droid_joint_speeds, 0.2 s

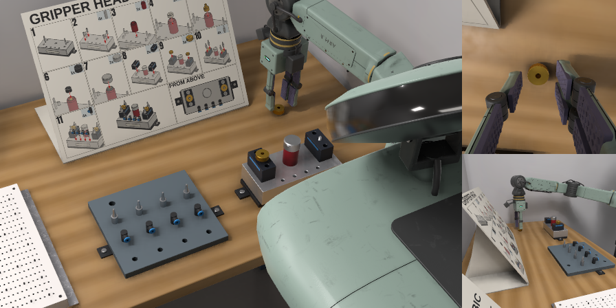R joints 58 98 -85 71 -84 97 8, 802 -232 40, 1 0 -100, 11 -99 0, 37. Torso joints 617. Base. Camera -271 483 1070, 64 -36 -68, -47 -88 3

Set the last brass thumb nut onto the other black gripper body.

[0.02, -0.06, -0.04, 0.06, -0.04, -0.07, 0.03, 0.69, 0.000, 0.000, 0.000, 0.00]
